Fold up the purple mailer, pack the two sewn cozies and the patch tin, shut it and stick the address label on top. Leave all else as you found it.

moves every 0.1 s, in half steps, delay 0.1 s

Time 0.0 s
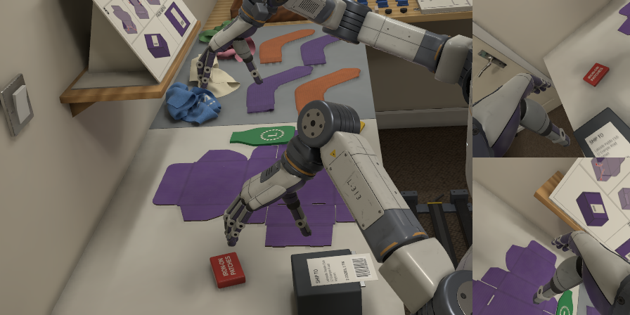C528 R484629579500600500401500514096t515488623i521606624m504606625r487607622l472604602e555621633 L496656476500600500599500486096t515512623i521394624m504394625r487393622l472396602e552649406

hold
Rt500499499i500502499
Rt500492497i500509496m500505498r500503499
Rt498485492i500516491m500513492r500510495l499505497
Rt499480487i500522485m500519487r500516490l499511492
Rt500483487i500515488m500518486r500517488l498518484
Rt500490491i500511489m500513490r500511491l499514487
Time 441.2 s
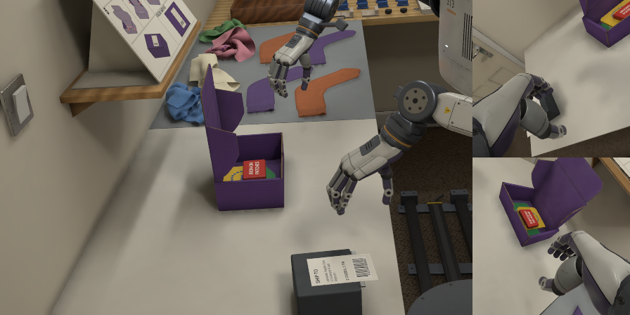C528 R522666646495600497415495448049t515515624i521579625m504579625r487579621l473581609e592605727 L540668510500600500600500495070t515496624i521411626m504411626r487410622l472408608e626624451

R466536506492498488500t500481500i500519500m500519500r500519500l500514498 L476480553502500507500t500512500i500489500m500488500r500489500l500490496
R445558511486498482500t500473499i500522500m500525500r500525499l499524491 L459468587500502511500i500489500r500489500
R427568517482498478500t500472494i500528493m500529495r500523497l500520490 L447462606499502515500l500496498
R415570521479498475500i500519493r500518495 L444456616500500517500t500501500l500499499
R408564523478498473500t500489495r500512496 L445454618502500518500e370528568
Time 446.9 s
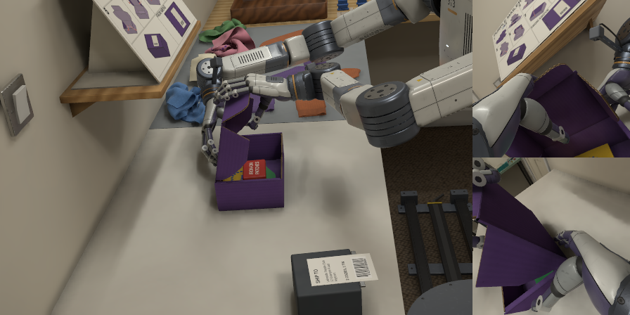C528 R481687620566554448428524435096t515479618i521615619m504615620r487616617l473611597e545649680 L484659603424565505565576494094t515508624i521398626m504399626r487398622l471398603e554632519

L485530501505500543500l500501500e509540522
L482532502505500544500i500502500l501503502e510540530
R497502501 L478532502505500544500l501500500e515550533
L476530502505502543500i500505501l500499500e520558533
L482524502503502527500i500506502l501502501e517548523
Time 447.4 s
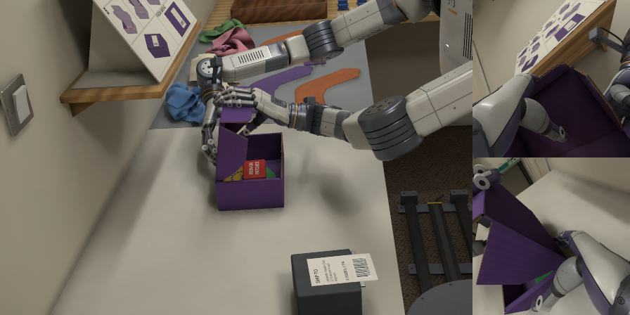C528 R482687620566554448428524435096t515479618i521615619m504615620r487616617l473611597e545648680 L480662604407536507536593497096t515508624i521394624m504399626r487398622l472398604e556640524

L491516501500500511500i500509503
Li500511504l501505502
Li500513504
Li500514504
Li500516504l500501501
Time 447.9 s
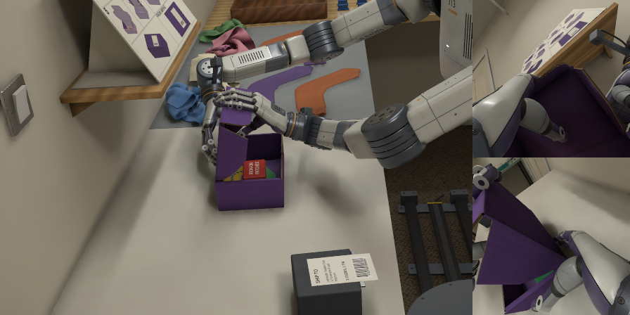C528 R482687620566554448428524435096t515479618i521615619m504615620r487616617l473611597e545649680 L479662604404527507527596498096t515508624i521392623m504399626r487398622l472399604e558645527

Li500515504l500502501
Li500515504l501504502
Li500515504l502507503
Li500516504
Li500517504
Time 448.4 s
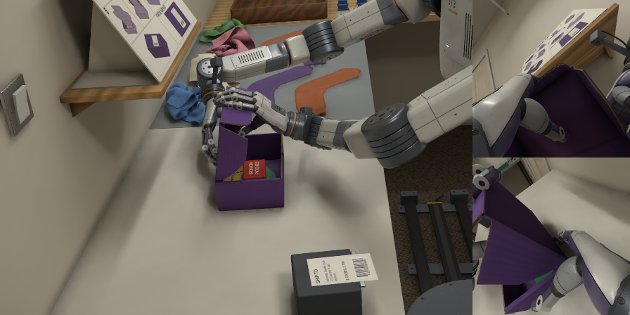C528 R482687620566555448428524435096t515479618i521615619m504615620r487616617l473611597e545649680 L479662604404526507526596498096t515508624i521396624m504399626r487398622l473401605e558645526

Li500517504
Li500517504l501505502
Ll501505502
Li500518504l501505502
Ri500499501
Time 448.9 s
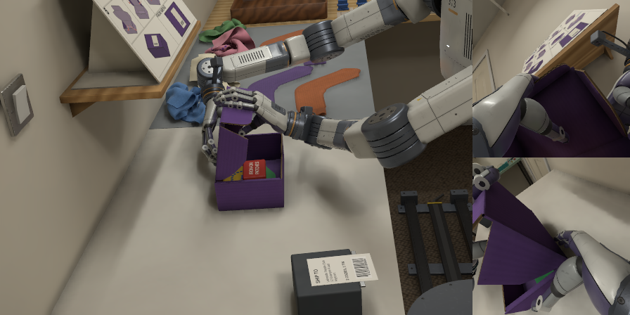C528 R482687620566555448428524435096t515479618i521615619m504615620r487616617l473611597e545649680 L479662604404526507526597498095t515508624i521397625m504399626r487398622l473402606e558645526

Ll501505502
Li500519503
hold
R493506502
R491508501
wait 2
